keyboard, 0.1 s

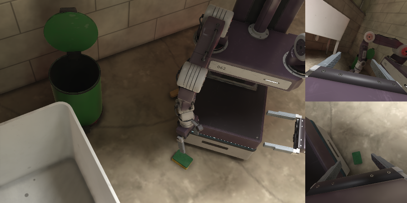R 306 1421 722, 24 96 -16, -59 1 -81, 110. L 509 1022 582, -97 7 22, 20 -20 96, 110. Camera 1668, 8 83 55, 100 -9 0

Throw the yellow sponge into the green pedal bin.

R> f10 L> f10
